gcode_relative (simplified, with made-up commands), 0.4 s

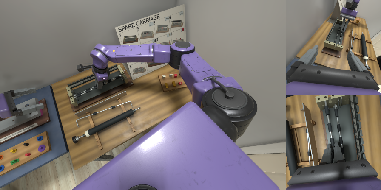R 545 -55 892, 4 36 -93, 99 -12 0, 11. L 594 210 972, 5 -87 -50, -100 -6 0, 94. Base. Head -36 63. Camera 102 -37 1497, 37 -27 -89, -59 -81 0

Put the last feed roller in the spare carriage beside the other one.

T1 G91 G1 X0.1 Y-0.9 Z-15.3 A1.7 B-0.5 C0.0 S0.0
